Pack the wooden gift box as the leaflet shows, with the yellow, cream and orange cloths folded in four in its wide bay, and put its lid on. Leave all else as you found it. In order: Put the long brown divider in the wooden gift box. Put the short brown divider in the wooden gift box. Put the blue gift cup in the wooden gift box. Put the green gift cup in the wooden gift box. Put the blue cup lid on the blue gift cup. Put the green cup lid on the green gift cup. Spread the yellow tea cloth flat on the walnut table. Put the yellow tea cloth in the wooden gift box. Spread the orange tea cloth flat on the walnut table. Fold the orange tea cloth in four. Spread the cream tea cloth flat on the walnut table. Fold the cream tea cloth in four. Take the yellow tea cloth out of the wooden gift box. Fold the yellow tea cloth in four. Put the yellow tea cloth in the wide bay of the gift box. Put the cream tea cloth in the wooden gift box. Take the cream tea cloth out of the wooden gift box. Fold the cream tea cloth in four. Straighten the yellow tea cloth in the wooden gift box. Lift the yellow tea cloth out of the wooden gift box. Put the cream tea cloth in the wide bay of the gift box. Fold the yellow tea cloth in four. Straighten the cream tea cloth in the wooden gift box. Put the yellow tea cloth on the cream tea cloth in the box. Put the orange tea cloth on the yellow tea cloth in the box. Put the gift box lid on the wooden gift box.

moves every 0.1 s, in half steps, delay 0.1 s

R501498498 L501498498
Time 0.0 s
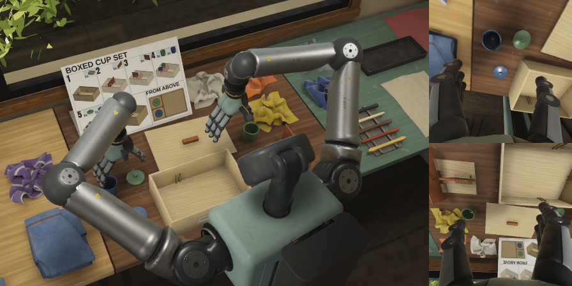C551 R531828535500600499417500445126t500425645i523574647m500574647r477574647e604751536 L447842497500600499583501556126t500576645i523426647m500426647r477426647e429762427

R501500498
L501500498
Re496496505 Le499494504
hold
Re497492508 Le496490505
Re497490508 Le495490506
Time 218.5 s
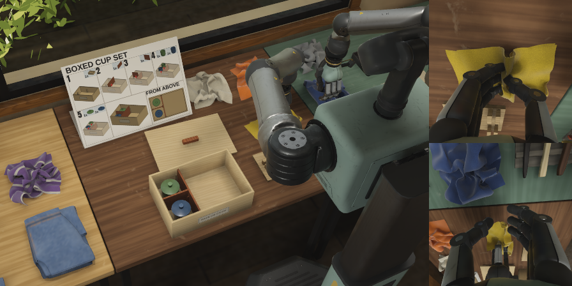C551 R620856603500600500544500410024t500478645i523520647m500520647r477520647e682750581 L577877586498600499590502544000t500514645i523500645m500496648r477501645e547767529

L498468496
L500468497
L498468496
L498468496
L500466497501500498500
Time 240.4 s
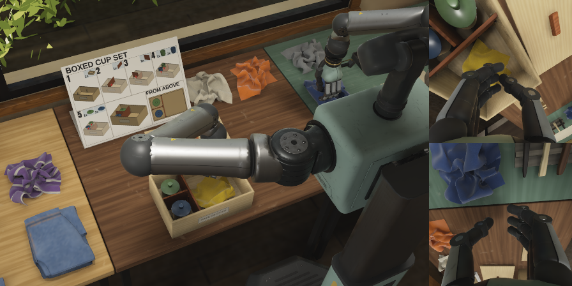C551 R620856603500600500544500410024t500478645i523520647m500520647r477520647e681750581 L516855510499598520524481595000t500506645i523497646m500491647r477496646e472754443

L500502503503486500500
L503502502504486498500
L502502504504484498500
L500500503503486500500
L502502501503486500500
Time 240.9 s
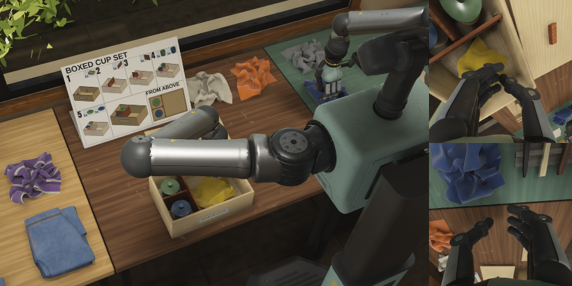C551 R620856603500600500544500410024t500478645i523520647m500520647r477520647e681750581 L516856511497597523510478597000t500506645i523497646m500491647r477496646e472755444

L502504501504486498500
L502504501504486498500
L500504503504486501500m500503499
L500508503504486501500
L502510501504486501500
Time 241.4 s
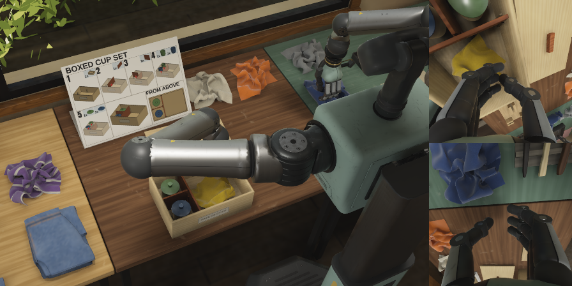C551 R620855603500600500544500410024t500478645i523520647m500520647r477520647e681750581 L515857512495596526497474597000t500506645i523497646m500491647r477496646e472757444

L502512501506486502500
L502514501508488503500
L500516500508488503500
L499516502509488502500
L499518502508488503500
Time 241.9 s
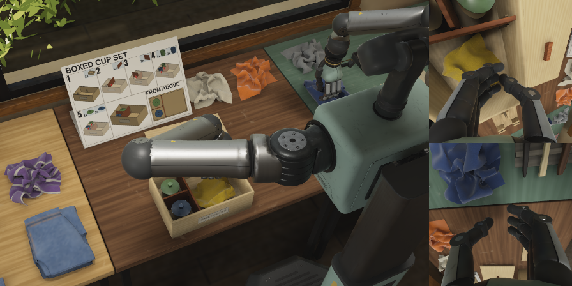C551 R620856603500600500544500410024t500478645i523520647m500520647r477520647e681750581 L515862513489595530485468594000t500506645i523497646m500491647r477496646e472760445

L499520502508486503500
L502520501508486503500
L500520500508488503500
L499518502508488503500
L499518502508488503500e500510513
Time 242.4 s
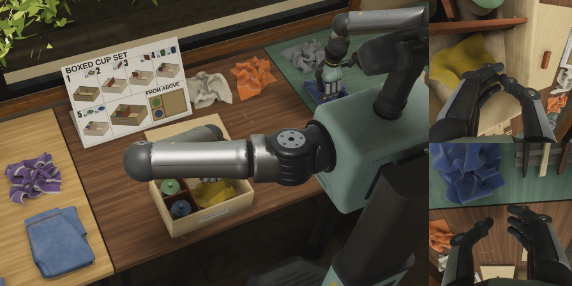C551 R620856603500600500544500410024t500478645i523520647m500520647r477520647e681750581 L514867514483592535476462589000t500506645i523497646m500491647r477496646e473763446

L502518501508488503500
L502516501508488503500t500497499m500504499
L500514500506490502500
L500512500504492501500
L500510497504494501500
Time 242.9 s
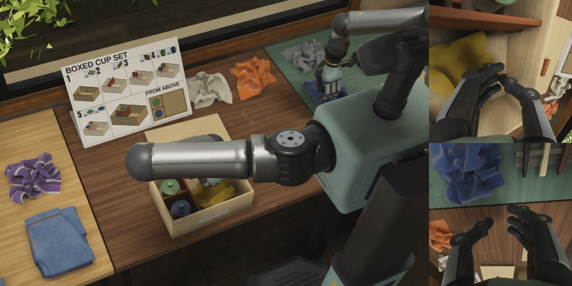C551 R620856603500600500544500410024t500478645i523520647m500520647r477520647e681750581 L514872515476589538467456583000t500506645i523497646m500491648r477496646e474767449

L500506500503496502500t500498499
L500504500503496502500m500503499
hold
hold
hold
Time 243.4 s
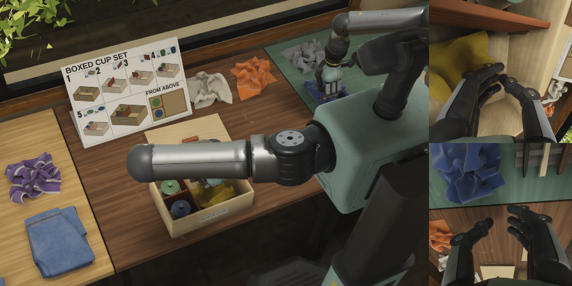C551 R620856603500600500544500410024t500478645i523520647m500520647r477520647e681750581 L514874515474588540465453581000t500506645i523497646m500491648r477496646e474768449

hold
hold
hold
Lt500497499m500504498
hold
hold
Lt500498499m500503499
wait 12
Lt500497499m500504499
hold
hold
hold
Lt500498499
L501500498
hold
L500502500497500500500
L500506500
L500508500496500499500
L500508500496500499500
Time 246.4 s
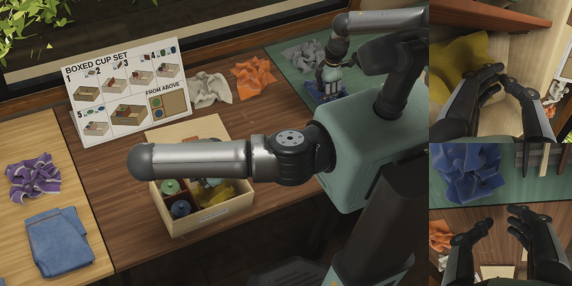C551 R620856603500600500544500410024t500478645i523520647m500520647r477520647e681750581 L514875515474589538464455582000t500506645i523497646m500491648r477496646e474769451

L499508502496498499500
L499510502494498501500
L499510502494500501500
L499508502496500499500
L499506502496500499500
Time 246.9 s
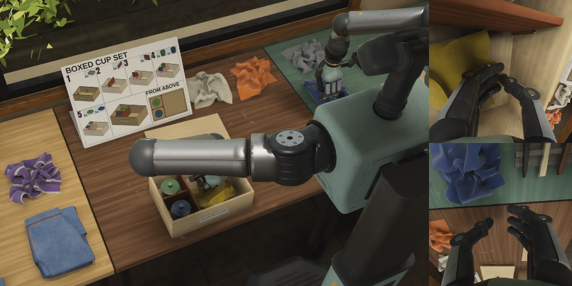C551 R620856603500600500544500410024t500478645i523520647m500520647r477520647e681750581 L513878516474591534464459584000t500506645i523497646m500491648r477496646e475770455

L500506500
L500504500497500500500
L500502500
L500502500t500497498i500501500m500504498r500501500
L501500498t500493497i500503499m500506498r500503499
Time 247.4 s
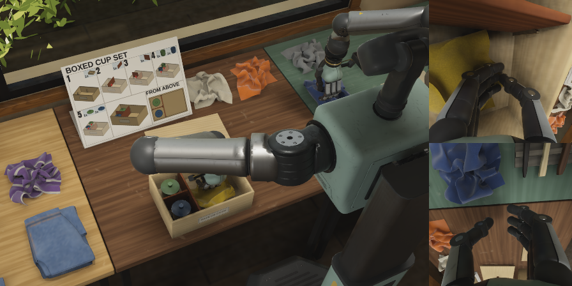C551 R620856603500600500544500410024t500478645i523520647m500520647r477520647e681750581 L513879517474591531464461585000t500506645i523497646m500491648r477496646e475771457

Lt500492496m500506497
Lt500493497
hold
Lt500494497
Lm500507498
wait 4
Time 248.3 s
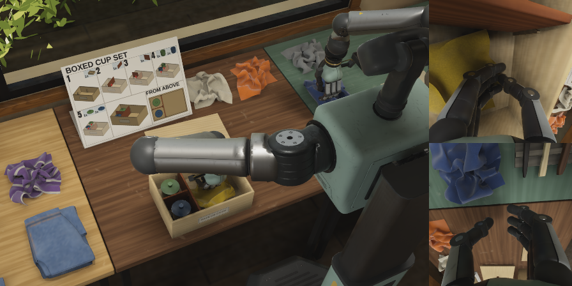C551 R620856603500600500544500410024t500478645i523520647m500520647r477520647e681750581 L513879517474591531464461585000t500504644i523500645m500491648r477498645e475771457

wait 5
L500500500
L500502500
L502504501
L502504501
L506504502
L509504502
L510504503m500506498
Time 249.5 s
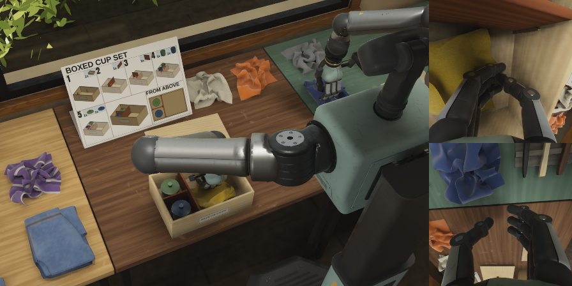C551 R620856603500600500544500410024t500478645i523520647m500520647r477520647e681750581 L513880517474591531464461585000t500505644i523500645m500492647r477498645e476772459

L513502503
L513502503
L512504501
L512504501
L510502500
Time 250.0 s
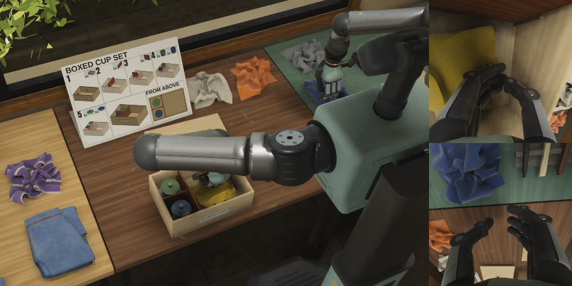C551 R620856603500600500544500410024t500478645i523520647m500520647r477520647e681750581 L516880518474591531464461585000t500505644i523500645m500492647r477498645e476773461

L508502499
L508504499
hold
L506502499
hold
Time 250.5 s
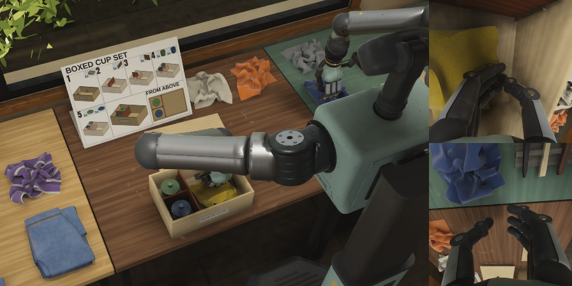C551 R620856603500600500544500410024t500478645i523520647m500520647r477520647e681750581 L517880519474591531464461585000t500505644i523500645m500492647r477498645e477774463

hold
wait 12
L504502498
L506502499
L507502501500500497500
L509502502
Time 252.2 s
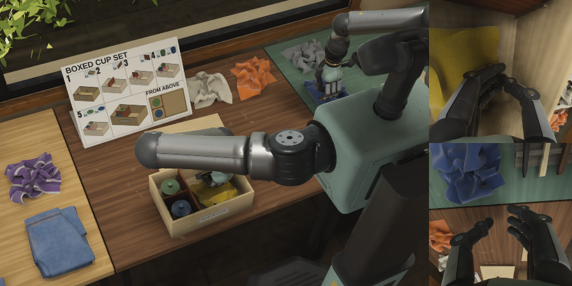C551 R620856603500600500544500410024t500478645i523520647m500520647r477520647e681750581 L519880519475592531464461585000t500505644i523500645m500492647r477498645e477774464

L510502500
L510502500501500498500
L510502500
L510502500501500498500e501498511
L510502500
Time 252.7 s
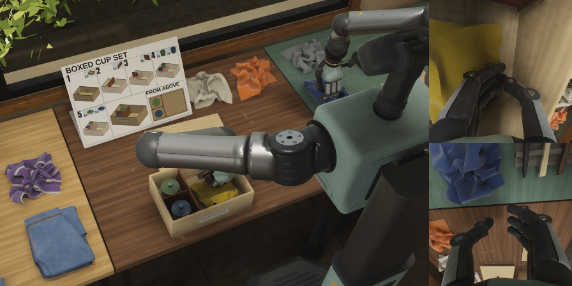C551 R620856603500600500544500410024t500478645i523520647m500520647r477520647e681750581 L521880520476592532463461584000t500505644i523500645m500492647r477498645e478774465

L507502501500500497500
L506502499
L504502498
L506502499
L504502498
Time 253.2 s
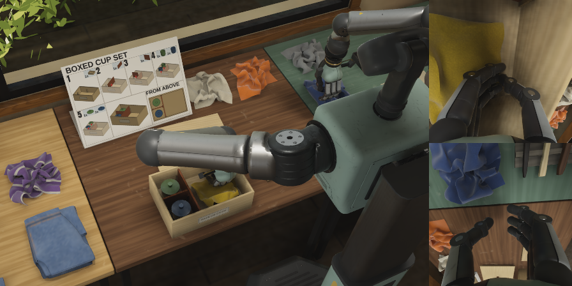C551 R620855603500600500544500410024t500478645i523520647m500520647r477520647e681750581 L522880520477592532463461584000t500505644i523500645m500492647r477498645e478774466

hold
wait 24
L502496497
L502488494
L502480494
L502472494
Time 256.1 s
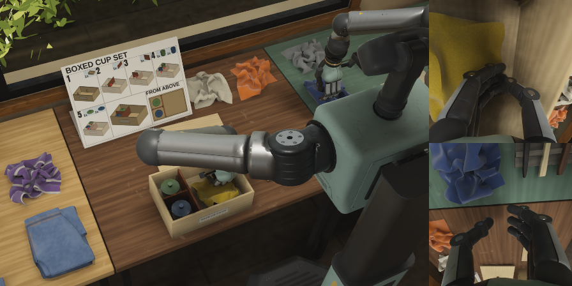C551 R620856603500600500544500410024t500478645i523520647m500520647r477520647e681750581 L522878520477592532463461584000t500504644i523500645m500491648r477498645e477773466

L502464491500500497500
L503458490497500495500
L503458487494498495500t500498499i500498500m500505498r500498500
L504458485492498494500t500499500i500497501m500504499r500498501
L505458484492500494500
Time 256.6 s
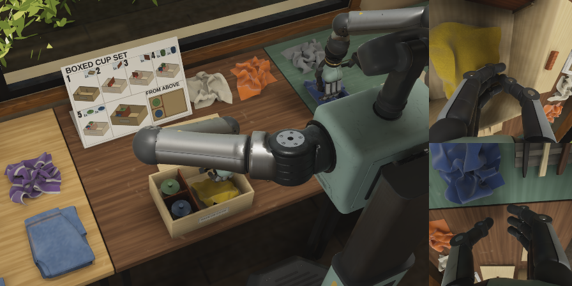C551 R620855603500600500544500410024t500478645i523520647m500520647r477520647e681750581 L523868517481594529461465585000t500504644i523499645m500491648r477498645e476767464

L506458487493500492500t500499499
L506460487493500492500t500499499m500504498
L504460485492500494500
L504462485492500494500t500498499
L504466488495500493500
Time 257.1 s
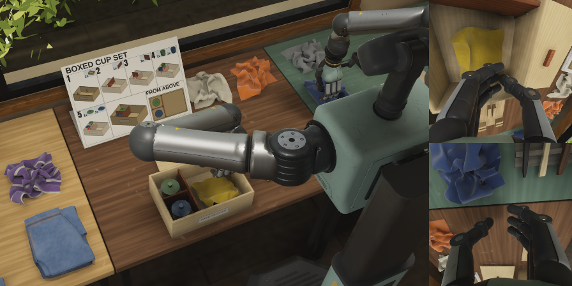C551 R620855603500600500544500410024t500478645i523520647m500520647r477520647e681750581 L524858514486596523459473587000t500506645i523497646m500491648r477496646e474762461

L505472491497500495500t500497499e498476496
L503478492495500496500e497482500
L502484494e500492500
L501488496497498498500t500498499e500492500
hold
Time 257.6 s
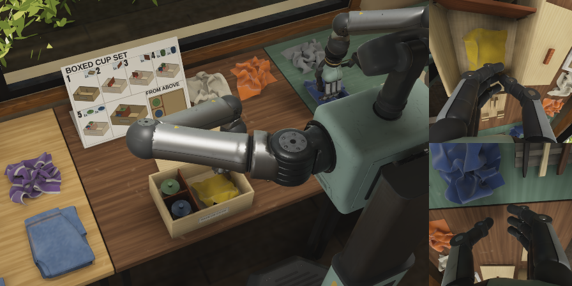C551 R620855603500600500544500410024t500478645i523520647m500520647r477520647e682750581 L524851511490598519458478588000t500505645i523497646m500491647r477496646e473757459

L501498498500500500500
hold
hold
hold
hold
hold
hold
hold
hold
hold
hold
hold
hold
hold
hold
hold
hold
hold
hold
hold
hold
hold
hold
hold
hold
hold
Lm500503499
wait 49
Lm500504499
hold
hold
hold
hold
hold
hold
hold
hold
hold
hold
hold
hold
hold
hold
hold
hold
hold
hold
hold
hold
hold
hold
hold
hold
hold
hold
hold
hold
hold
hold
hold
R496494502t500502500i500497500m500498500r500498500 L507492511
R489486507t500505500i500494500m500495500r500494500 L513488526e505484539
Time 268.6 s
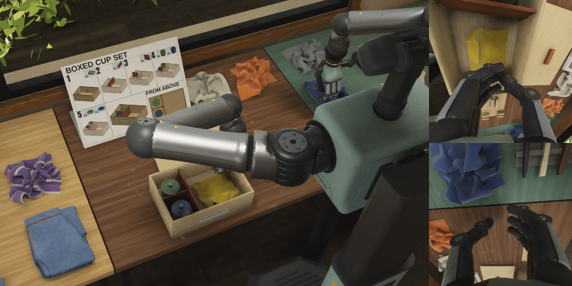C551 R620855603500600500544500410024t500478645i523520647m500520647r477520647e681750581 L524850511491598519457479588000t500506644i523497646m500491648r477496646e474756461

R484480513m500495500 L518482542e511470560
R479476517t500505500i500494500m500494500r500494500 L525478555e521460577
R473470522t500505500i500494500m500494500r500494500 L531472570e530454588
R469464526t500505500i500494500m500494500r500494500 L534466580e537460588
R466462527t500505500i500493499m500494499r500494499 L537464585e543452585
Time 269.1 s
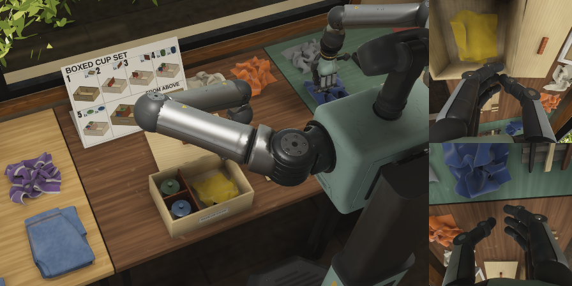C551 R614849608500600500544500410011t500484645i523512647m500513647r477512647e674747582 L530845527491598519457479588000t500506644i523497646m500491648r477496646e480746481

R465464528502500501500t500505500i500493499m500494499r500494499 L535466588e545454576
R466470530504500501500t500505500m500495500r500495500 L530472588e543474565
R464468530506500502500t500505500m500496500 L529474589503502500500e546488562
R462470531506500502500t500505500m500497500 L527476592504502501500
R462476531508500503500t500502499i500499500m500499499r500499499 L522482591504500501500
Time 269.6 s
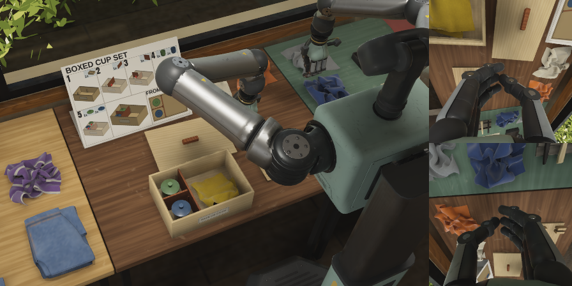C551 R604840617499600503544503410000t500491645i523505646m500506647r477505647e664743582 L539837552491598519458479588000t500506644i523497646m500491648r477496646e493738499

R461478533509500505500t500505498i500497500m500496499r500497499 L520484595506500502500
R463478534509500505500t500503498i500498500m500497499r500498499 L517488595
R464480536509500505500 L514490595506500502500
R464484536511500506500 L511490596508500503500
R462486536512500507500 L513490597508500503500
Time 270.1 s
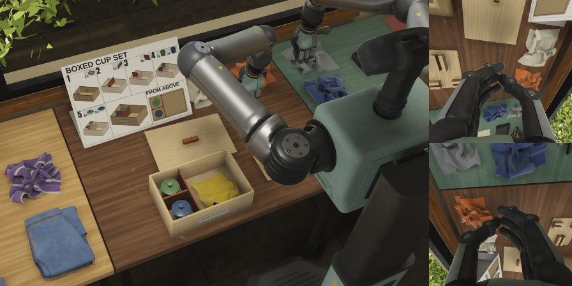C551 R594835628495599510544511411000t500492644i523503646m500507647r477503646e655742581 L544834579489597523458475587000t500506644i523497646m500491648r477496646e506739513

R462488536515500507500 L513492597508500503500e567502545
R460490537515500507500 L511492596508500503500
R462492539515500507500 L511490596508500503500
R467494532513502506500 L510492584506500502500
R469494526511500506500 L509494573506500502500
